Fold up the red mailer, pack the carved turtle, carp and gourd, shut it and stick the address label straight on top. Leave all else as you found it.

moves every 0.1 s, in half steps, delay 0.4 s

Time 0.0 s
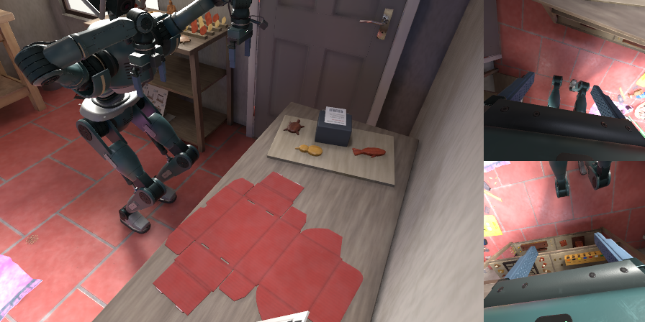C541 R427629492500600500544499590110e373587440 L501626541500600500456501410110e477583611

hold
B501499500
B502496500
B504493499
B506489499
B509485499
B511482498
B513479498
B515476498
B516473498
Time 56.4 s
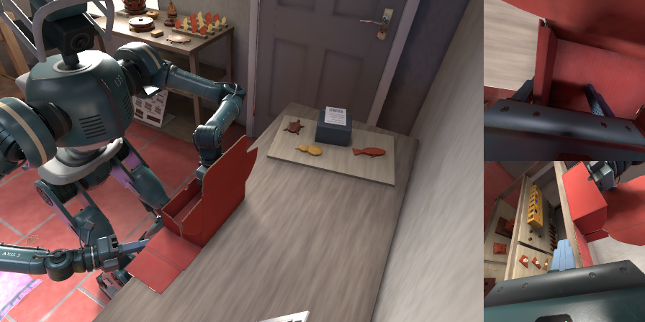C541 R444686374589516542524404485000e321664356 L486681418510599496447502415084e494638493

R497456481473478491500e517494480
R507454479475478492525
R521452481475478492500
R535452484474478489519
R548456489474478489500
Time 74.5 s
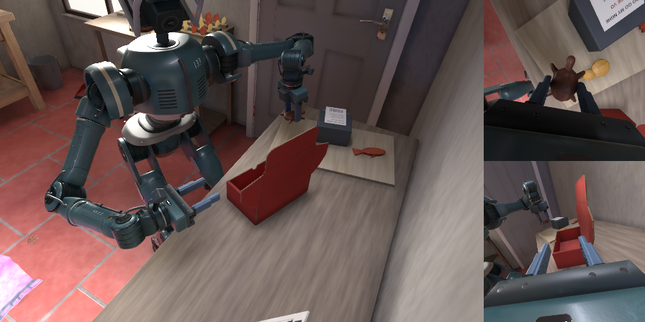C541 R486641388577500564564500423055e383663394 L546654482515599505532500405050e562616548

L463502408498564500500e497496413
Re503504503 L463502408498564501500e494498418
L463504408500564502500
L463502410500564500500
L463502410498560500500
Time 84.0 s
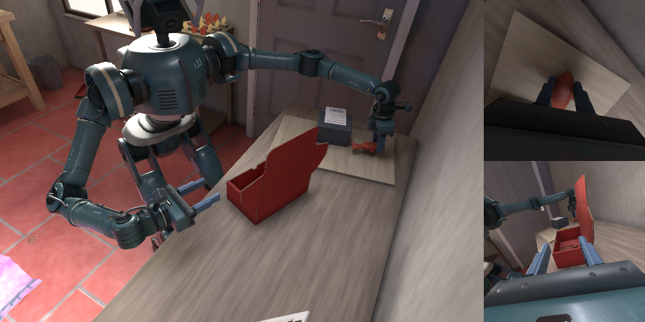C541 R486641388577500564564500423055e384664395 L622663471516599499495500400036e565617528

L388502478501528502500e496498532
L387506476501528502500
L387506476500530502500
L387504476500530502500
L387506472500528502500
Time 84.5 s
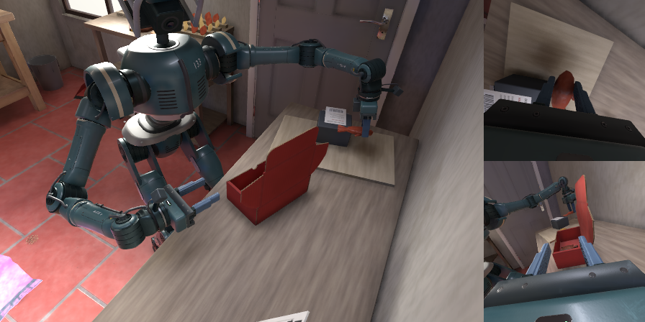C541 R486641388577500564564500423055e384664395 L601655467516599496472500404036e564615538

L390506460500528502500
L398504448500530502500
L410502432500530500500
L421500418500528500500
L426500409500528502500
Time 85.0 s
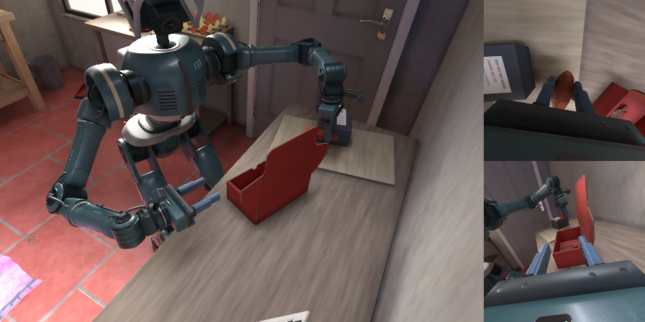C541 R486641388577500564564500423055e384664394 L568656458514599491445500416036e564615537

L428500408500528502500
L430500408500518500500
L437500416
L460500447
hold
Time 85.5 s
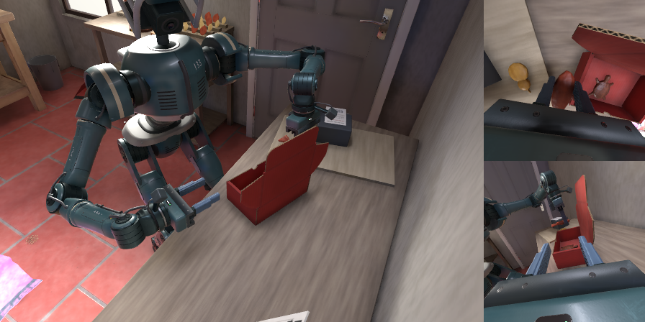C541 R486641388577500564564500423055e384664394 L546656436510599489425500434036e563615513

hold
hold
hold
L505526495
L511552490
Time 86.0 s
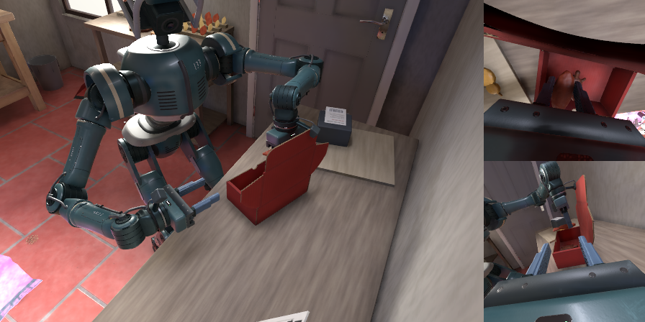C541 R486641388577500564564500423055e384664394 L538656425510599488423500436036e559614500

L510564492
L505562497
L502564500
L500560500500498500500
L498546500
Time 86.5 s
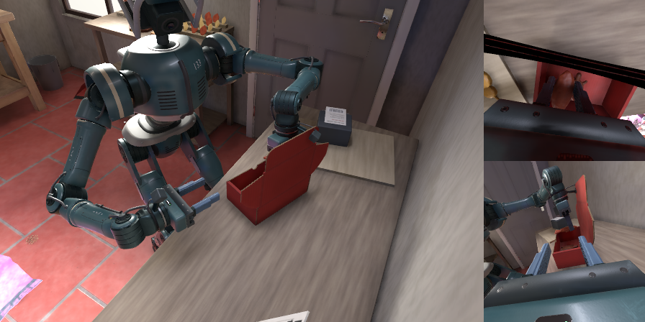C541 R486641388577500564564500423055e384664394 L539665423510599488423500436036e559619500

L498530500
L500520500
L500518500
L500514500
L500510500500500500510
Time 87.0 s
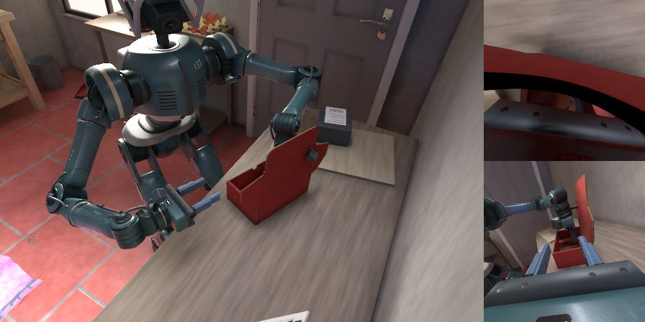C541 R486641388577500564564500423055e384664394 L539678423510599488424500436036e559625501

L500506500500500500508
hold
hold
hold
hold
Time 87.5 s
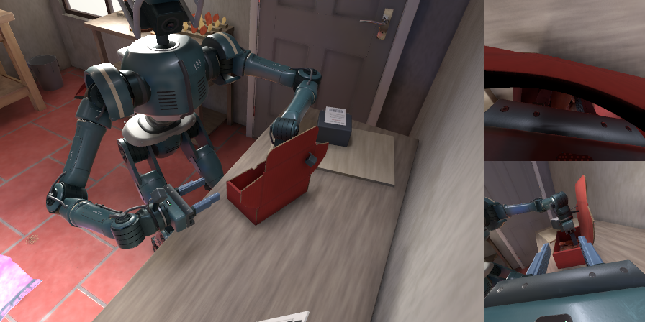C541 R486641388577500564564500423055e384664394 L539681423510599488423500436046e559626501

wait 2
L500458500
L500416500
L500398502500496500500
L504404509500492500531
L516428535500482500500
L528452563500474500500
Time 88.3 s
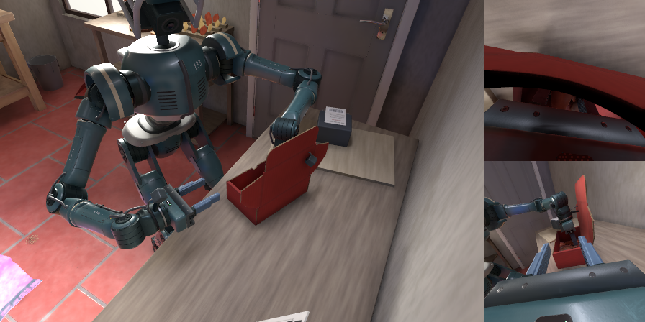C541 R486641388577500564564500423055e384664394 L539672423510599488424500435044e559622501

L537476582502468500500
L540490588502468500500
L541496593500470500500
L541498593500470500500
L541498593502468500500
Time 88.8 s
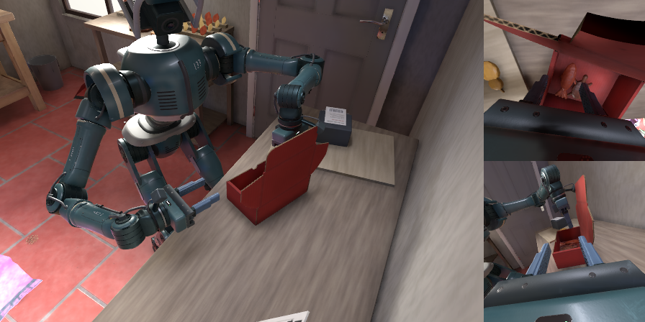C541 R486641388577500564564500423055e384664394 L543655433512599489434500425070e562615510

L539498590502468500500
L539496592500468500500
L536496585500472500500
L522498553502482500500
L508500518502494500500
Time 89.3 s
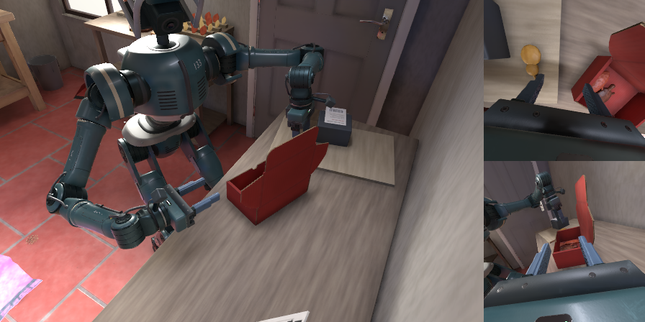C541 R486641388577500564564500423055e384664394 L554654457514599493459500409075e564616535

hold
hold
hold
L523540498500502500496
L544582497500504500500
